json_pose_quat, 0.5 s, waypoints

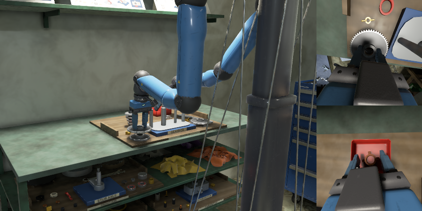R 732 -122 55, 61 12 -78, 19 -98 0, 61. L 418 217 74, 10 0 -99, 0 -100 0, 42. Base. Camera -764 936 483, 80 -56 -22, -57 -82 1
{"right": {"position": [0.732, -0.122, 0.055], "rotation": [0.030, -0.940, -0.088, -0.329], "gripper": 0.061}, "left": {"position": [0.418, 0.217, 0.074], "rotation": [0.000, -0.999, -0.001, -0.050], "gripper": 0.042}, "base": [0.000, 0.000, 0.000]}

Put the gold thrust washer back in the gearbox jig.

{"right": {"position": [0.650, -0.126, 0.072], "rotation": [-0.027, -0.971, 0.159, -0.176], "gripper": 0.057}, "left": {"position": [0.418, 0.217, 0.077], "rotation": [0.000, -0.999, 0.000, -0.052], "gripper": 0.032}, "base": [0.000, 0.000, 0.001]}
